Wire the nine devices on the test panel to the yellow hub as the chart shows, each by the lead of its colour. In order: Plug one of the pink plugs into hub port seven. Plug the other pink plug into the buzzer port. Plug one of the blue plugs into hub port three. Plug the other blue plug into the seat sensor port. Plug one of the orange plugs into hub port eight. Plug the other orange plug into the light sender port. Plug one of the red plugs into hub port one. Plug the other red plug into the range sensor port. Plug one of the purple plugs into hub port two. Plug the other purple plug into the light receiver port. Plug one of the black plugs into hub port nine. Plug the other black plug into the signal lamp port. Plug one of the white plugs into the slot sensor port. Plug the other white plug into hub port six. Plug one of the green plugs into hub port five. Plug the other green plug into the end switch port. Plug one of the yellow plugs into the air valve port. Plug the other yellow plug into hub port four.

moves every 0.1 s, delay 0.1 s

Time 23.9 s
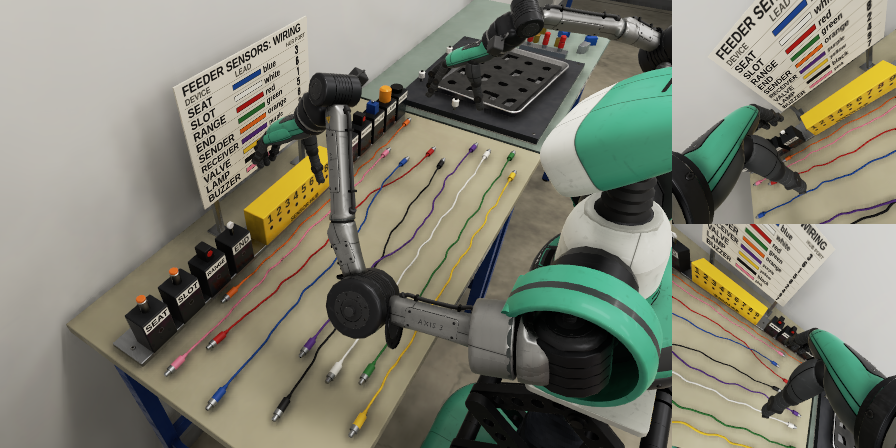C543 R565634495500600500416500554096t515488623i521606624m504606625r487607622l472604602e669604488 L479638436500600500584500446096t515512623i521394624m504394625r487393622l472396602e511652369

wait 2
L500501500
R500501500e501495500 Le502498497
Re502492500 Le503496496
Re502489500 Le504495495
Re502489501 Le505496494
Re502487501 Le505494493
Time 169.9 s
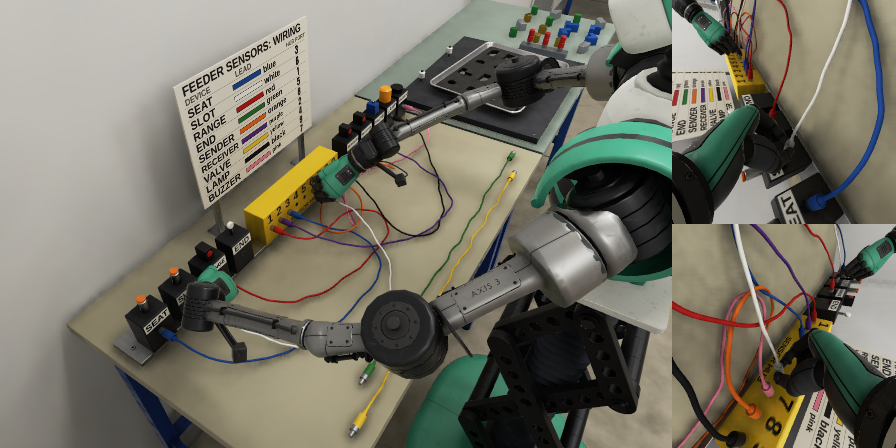C543 R490695484447566553447523418001t516536624i516559625m506545563r489543556l478542551e601628503 L433693397438574526447485417000t517464623i516441625m507455563r490457556l478458551e521630339

R493501507 L493501506
L494501505
R497501504 L497501502
R500501501 L500501500
R501501501 L501501500
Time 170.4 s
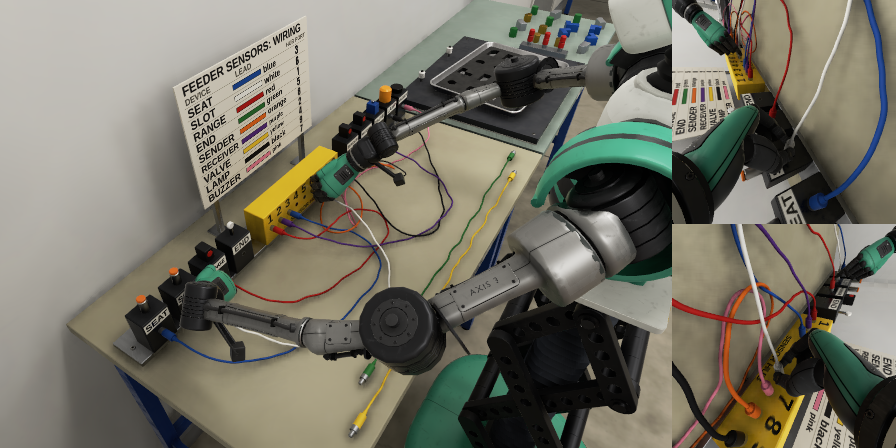C543 R489695485447566553447523418001t516536624i516559625m506545563r489543556l478542551e601628503 L433693397438574526447485417001t517464623i516442625m507455563r490457556l478458551e521630339

hold
hold
Rt501522491i504477490 Lt500479492i504522491
Rt500508498i501492498 Lt500493498i501508498
Rt500499500i499500500 Lt500501500i500499500
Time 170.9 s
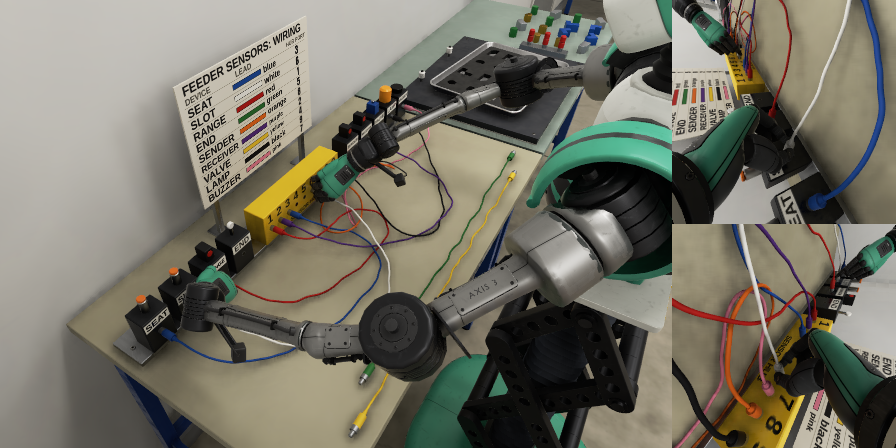C543 R489695485447566553447523418001t515536624i517559625m506545563r489543556l478542551e602629504 L433693397437573526447485417001t516464623i516442625m507455563r490457556l478458551e521630337

Rt500499500i498501500 Lt500501500i500499500
Rt500498500i499501500 Lt500501500i500498500
Ri499502499 Lt500501500i500498500
Rt500497500i499503499 Lt500505500i500494500m500500502r500501501l500501501
Lt500506500m500501505r500500503l500500503
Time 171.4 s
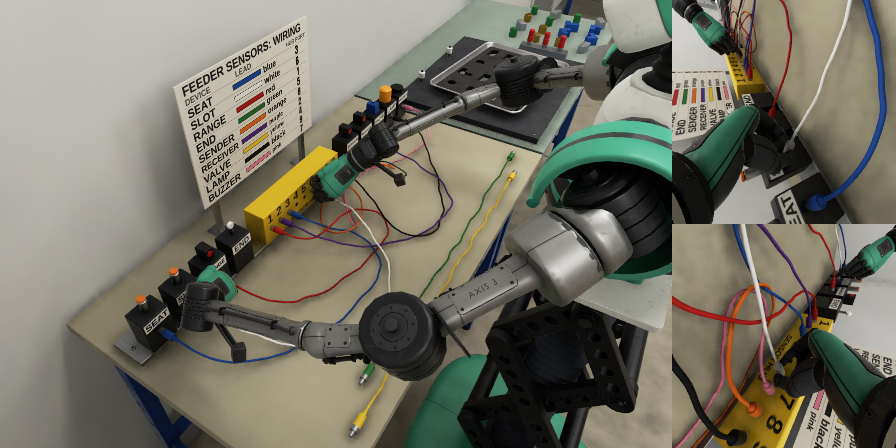C543 R489695485447566553447523418005t515533624i515562626m506545563r489543556l478542551e602629504 L433693397437573526447485417005t516468624i516439625m507455563r490457556l478458551e521630337

Rt501497500i500501500m500499502r500499501l500499501 Li499496500m500501504r500501504l500501504
Rt500498500m500500502r500500503l500498504 Lt499502500m500503505r500503505l501503504
R501499498m500498505r500498506l500499503 L501499499m499502504r500502506l501502504
R505494495t500499500m500497504l500500503 L504495498l501501504
R511488491m500498504l500500503 L509489495500500499500m500500502r500499503
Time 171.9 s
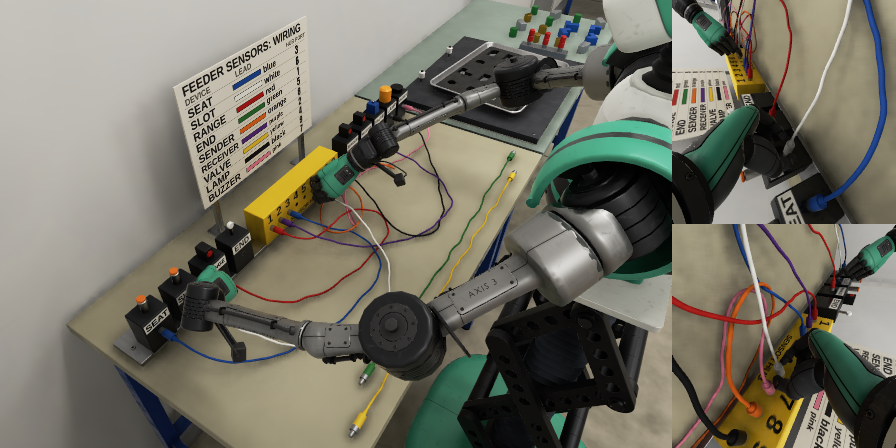C543 R489695485447566553447523418009t515530624i515565625m506544566r490542560l478540554e602629504 L433693397438573526447485417012t515473624i515433625m507458570r490460562l478461556e522630337

R524483490500503500500m500500502r500499503l501500502 L519482492500497499500m500499502r500500502e509486466
R537482494500507501500t500497500i500502500m500500502r500500502l501500502 L529479489500493499500l500500501
R546488505500512502500m500500502r500500502 L534485489500489498500
R549498517499515502500m500500502r500500502l500500501 L534494491500486497500m500499502
R549504524499516502500m500500502 L532501493500484497500
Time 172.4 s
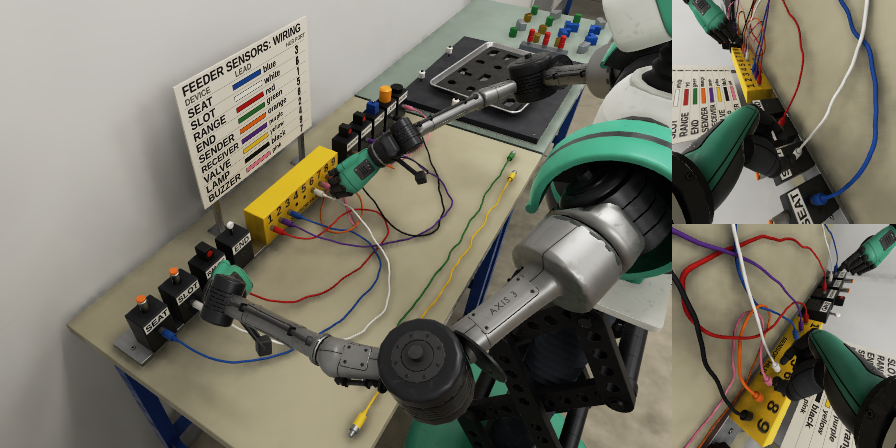C543 R503688483451565558439522424011t515528624i515566625m506542570r490541564l478540558e614630510 L444686393437575520455485412013t515473624i515433625m506458572r490460566l479461559e527622320

R548505526499517503500l500499501e543504511 L529503494500483497500
R549505525500517503500m500501502 L528504493501483497500
R549504524500517502500 L528503493501483497500
R549504524499517502500l501500501 L529503493501483497500
R549504525499517502500m500501501 L529503493502483498500
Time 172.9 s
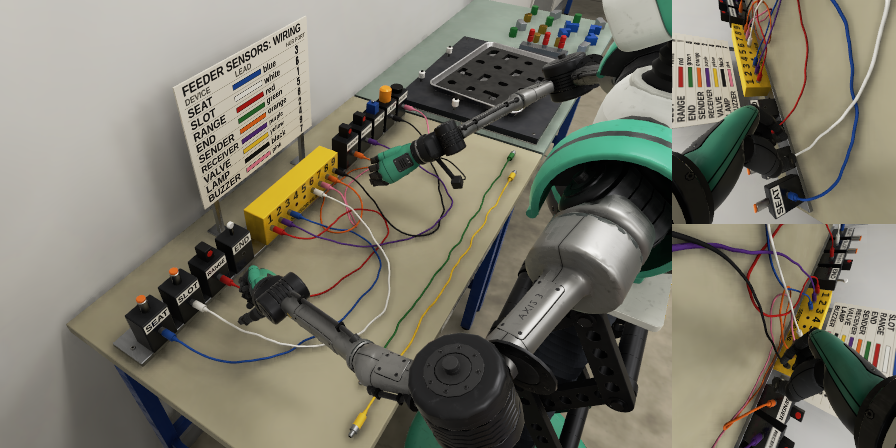C543 R530690496467565568419517444013t515527624i515567625m506542573r490540566l478539559e637632516 L459687389437578501482487402013t515473624i515433625m507457574r490460566l479461560e533612308

R549504525500516502500m500501501 L529504493502483499500
R548504525500516502500 L529504493502482499500
R548504525499517503500 L528504493502482499500
R548504525499517503500 L528503493502482500500
R548504525500517502500 L528503493501483502500
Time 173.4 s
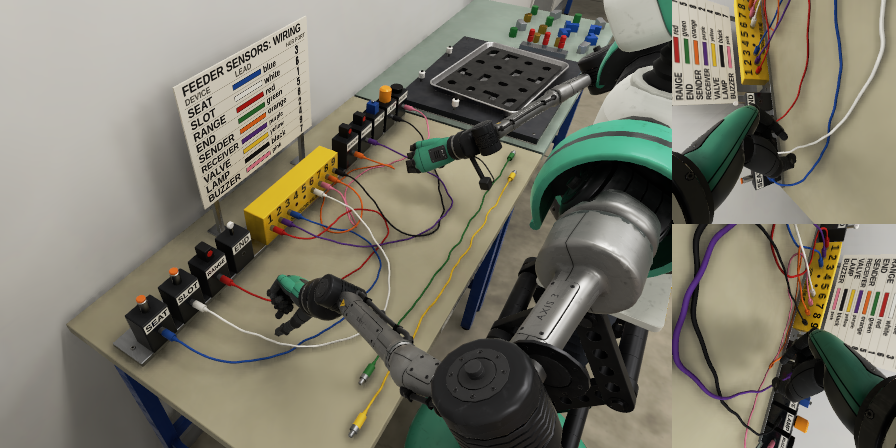C543 R556692509485566574405512470013t515527624i515567625m507543574r490540566l479539560e658627517 L475690384442580485512490401013t515473624i515433625m507457574r490460566l479461560e537606303

R548504525500517502500 L528503493501483503500
R548503525499516502500 L529504493501483503500
R548503526499516502500 L529504493501483503500
R548503526499517502500 L529504493500483504500
R548503525500517502500 L529504493500483504500
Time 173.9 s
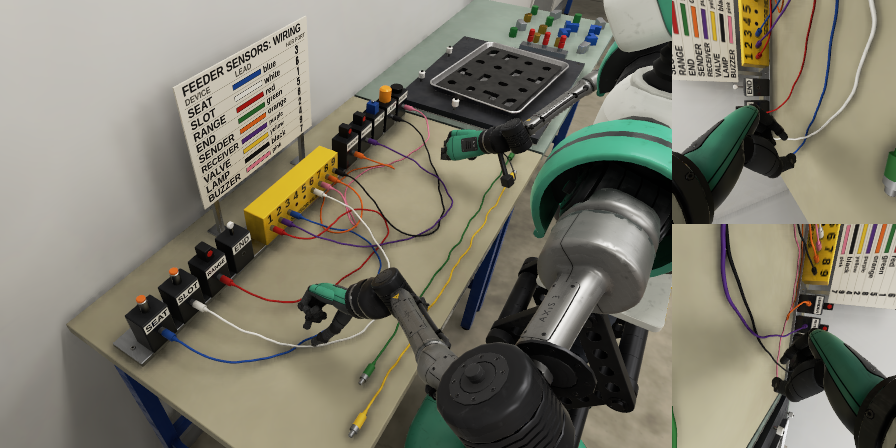C543 R582694523504567574400507499013t515527624i515567625m507543574r490540566l479539560e672615517 L490691380445578469542494409013t515473624i515433625m507457574r490460566l479461560e539607302

R548503525500516502500 L529505493499483504500
R548504526499516502500 L528505493498483504500e500527508
R548503526499517502500 L528505493498483504500
R547504525499517502500 L527505494499483504500
R543506518499517503500 L525509492499483503500
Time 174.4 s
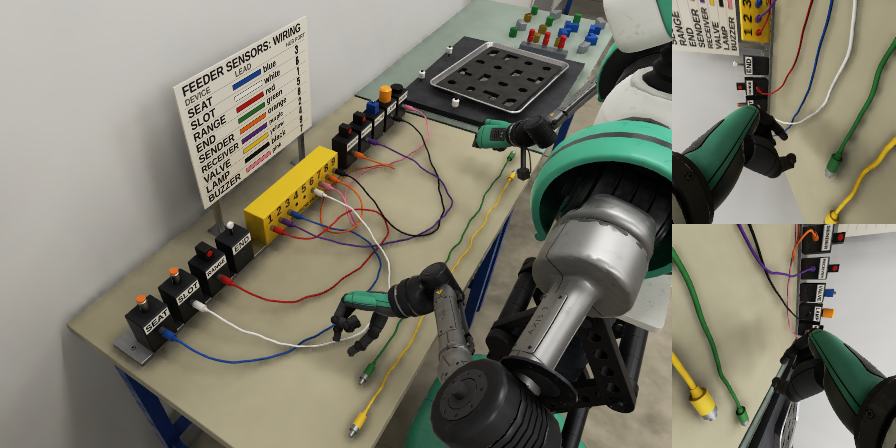C543 R608696536523569569404503529013t515527624i515567625m507543574r490540566l479539560e680602515 L506693376451573453568497426013t515473624i515433625m507457574r490460566l479461560e539619305

R536510510499517503500 L522512491499484502500
R524510502500514502500 L515511493498488501500
R513509497500509500500 L509508495499492501500
R505505497500505500500 L504504498
hold
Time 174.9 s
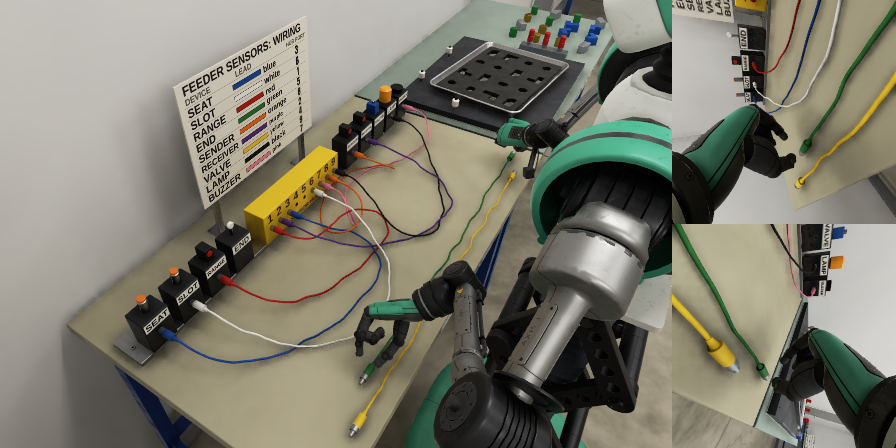C543 R625700541537571560415500552013t515527624i515567625m507543574r490540566l479539560e681599515 L516698372461571441583500445013t515473624i515433625m507457574r490460566l479461560e542631309

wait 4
R499499500
hold
hold
hold
R501504499500499500500t500501500i500499500 L500506499499499500500t500499500i500501500
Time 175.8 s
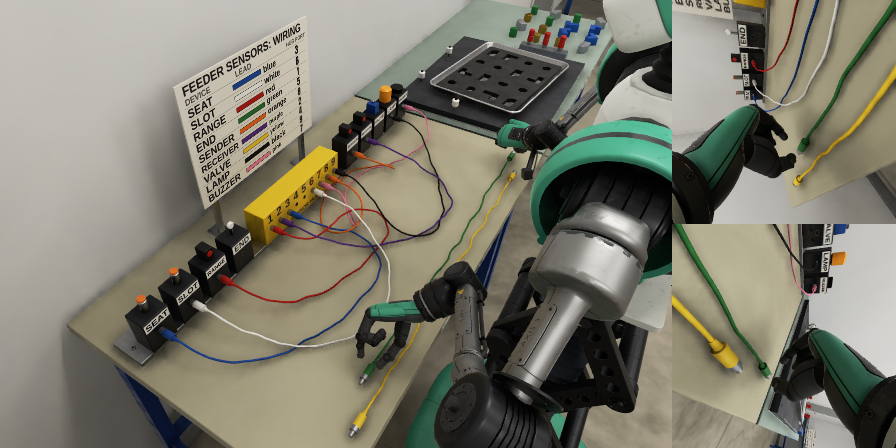C543 R625700540538571559416500554013t515527624i515567625m507543574r490540566l479539560e681600515 L516698372462571441584500445013t515473624i515433625m507457574r490460566l479461560e542631309

R502509498500498500500t501506499i501494499m500500499r500500499l500500499 L499512498499498500500t501494499i501506499m500499499r500500499l500500499
R501512498t500501500i500499500m499500500r501500500l500499500 L499514499t500499500i500501500m500499500r500500501l501500500
R500512499t500506499i500494499m500500499r500500499l500500499 L500513499t501495499i501505499m500500499r500500499l500500499
R500511500t500498501i499502501m500500501r500500501l500500501 L500511500t500502501i500498501m500500501r500500501l500500501
R500509500t500502500i500498500m500501500r500500499l501500500 L500508500
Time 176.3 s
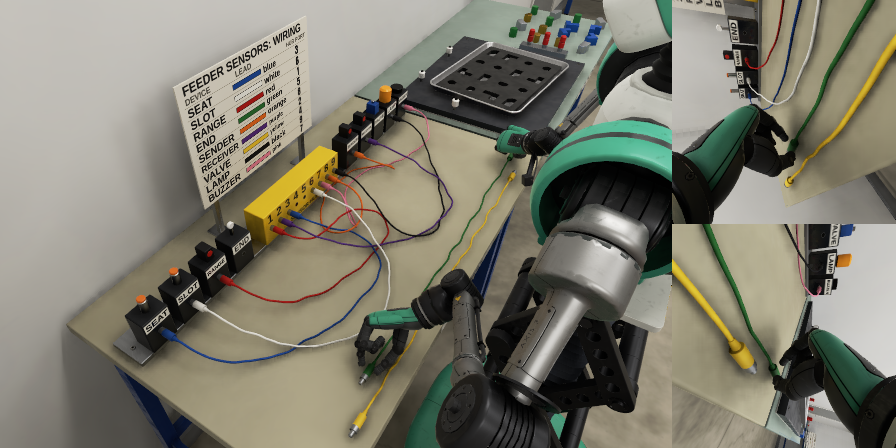C543 R625705540537571560415500552006t515531624i516562625m506543573r490540566l478539559e680603515 L516704371463570440585499447007t516469623i516437625m507456573r490460566l479461559e543634310

R500506499t500497501i500503501m500500501r500500501 L500506500
R500504500 L500504500
R500502500 L500503500
Ri499502500
R500502500t501498500 L500503500500500499500t501500500
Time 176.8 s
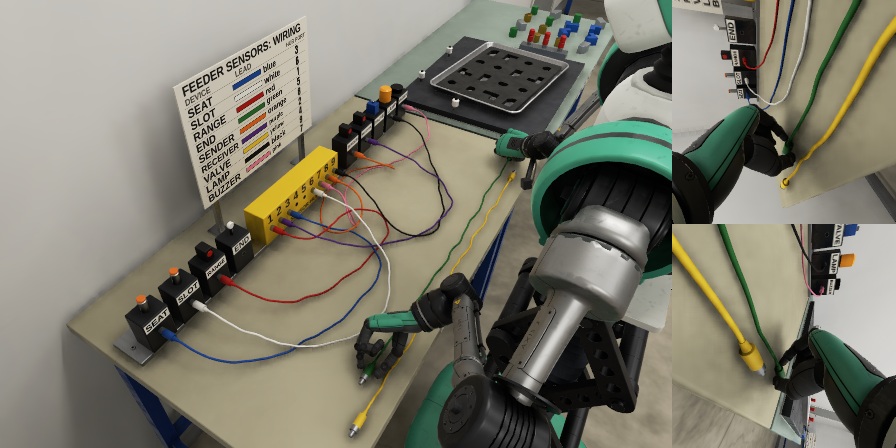C543 R625708540537571560415500552009t514530624i515564625m506543574r490540567l479539559e680605515 L516706371462570440585500447011t514471624i515435626m507456574r490460567l478461560e544636311

Rt501502500i500497500 Lt501497500i500504500
Rt501504499i500497499r500500499 Lt501496499i500504499r500500499
Rt502511497i502490497m500500498r500500497l500500499 Lt502489497i502511497m500500498r500500498l501500498
Rt503517495i503483494m500500497l500500497 Lt502482495i503518494m500500497r500500497
Rt503516495i503484494m500500497r500500497 Lt502483495i503519494m500500497r500500497l501500497
R501499499t502514496m500500497r500500497l501500497 L502501499t501487496m500500497r500500497
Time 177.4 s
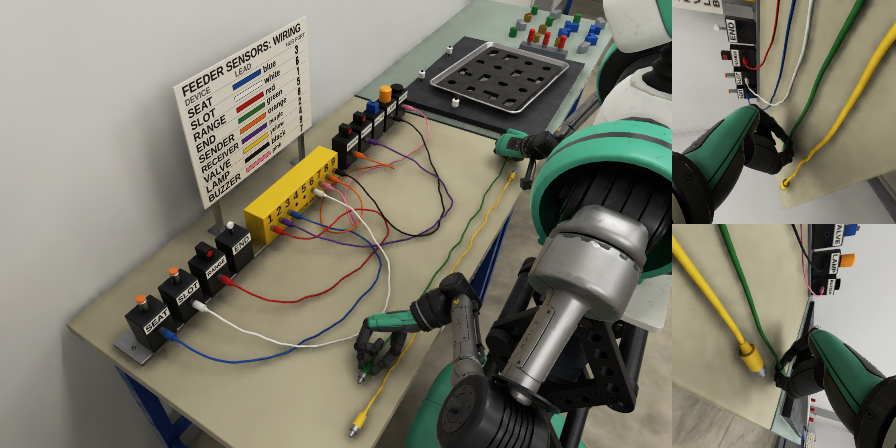C543 R625708540537571560415500552001t515535623i516560624m507544572r490540564l479539557e680606515 L515706371462570440585500447001t515464623i515439625m507456572r490460564l479461558e544636311

R501497499m500500497r500500497 L502498499i503518494m500500497r500500497l501500497
R500493500t501511496i501488496m500500497r500500497l501501498 L501494499t502487495m500500497r500500497
R500488500t501506498i501493498m500500497r500500497l500500498 L500489499t501488496i502514495m500500497r500500497l500500498
R500484500t501504499i501495499m500500497l500500498 L499484499t501493498i501508497m500500497r500500497l500500498
R500481500m500500497r500501497l500500498 L499481500t501495498i501506498m500500497l500500498
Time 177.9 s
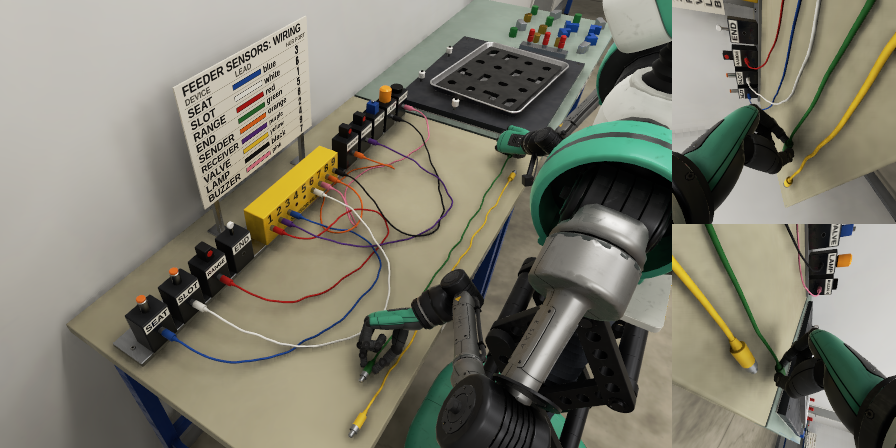C543 R625704540537571560415500552002t515535623i516560624m507544567r490540560l479540554e681603515 L516703371463571440585499447002t515465623i516440625m507456567r490460560l479461554e544634310

R500483500m500500497l500501498 L500483501m500500497r500499498l500499498
R500487500t500506498 L500487500t500494498
R500493500 Lm500499498l500499499
Rm500501499r499501499l500501499 L499497500r499499499l500499499
L500499500
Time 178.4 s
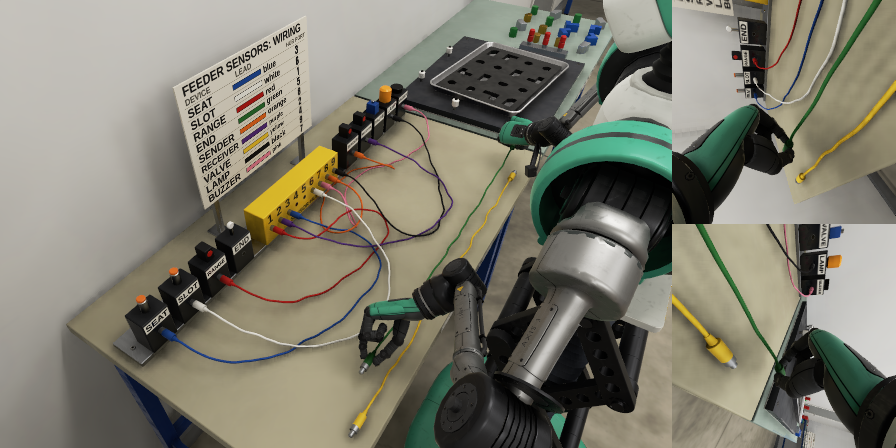C543 R625698540537571560415500552002t515535623i516560625m507544564r490541557l479540551e682597514 L516697371463571440585499447003t515466623i516440625m507455563r490459557l479460552e542631309

hold
Rr500502499 Lr500498499l500499499
hold
R498500500500499499500 L499500500
R491499499500496499500 L496499503500502500500
R482498499500492499500 L492498506500505499500
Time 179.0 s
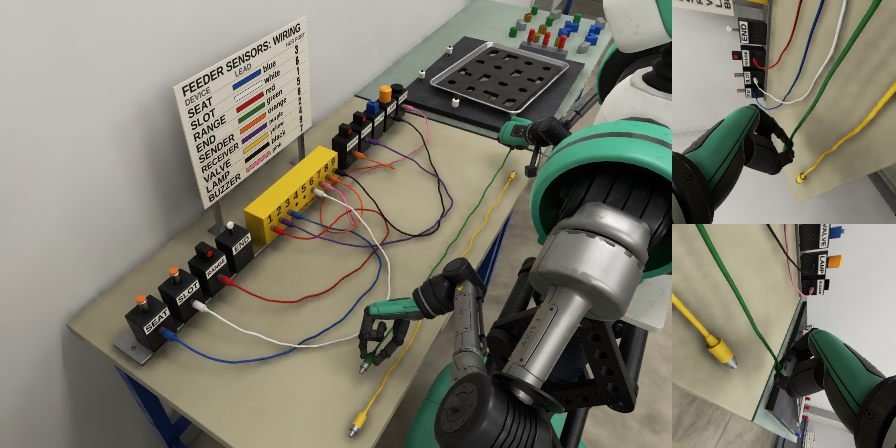C543 R625698540537571560414501552003t515535623i516560625m507545563r490543556l478541551e682597515 L516696371463571440585499447003t515466623i516440625m507455563r490457556l478458551e542631309

R470496498501487498500 L486497510500510499500
R460495498501483497500 L481497514501513498500
R454495496500481497500 L477496517501515498500t501492498i501507498
R452495495500481497500t502508498i501492498 L476496518501516497500t501490497i501509497
R449495493501481497500t502509497i501490497 L476495519501517497500t501489497i502511497
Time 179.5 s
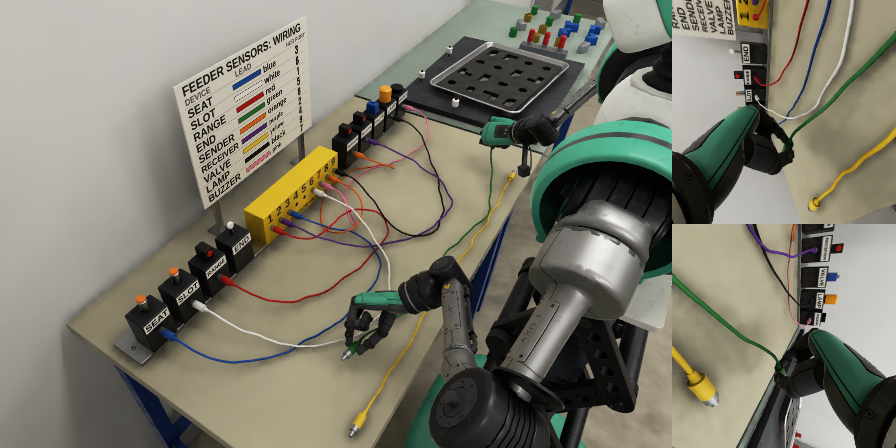C543 R608696539524569568405504530003t515535623i516560625m507545563r490543556l478541551e680602515 L508695377455572447574497433003t515466623i516440625m507455563r490457556l478458551e540627308

R448495490500480497500t502511497i502488496 L476495519502516497500t501487496i502513496
R447494487500481498500t502513496i502487496e484518505 L476494519502516496500t501486495i502514495
R448494484500482498500t502515495i502485495e481519505 L475494519501516496500t502484495i503516494
R448493481500483498500i502485494m500500499 L475494520501517497500
R450495477500484497500t502516495i502484494 L475495521501517497500t502483494i503517494
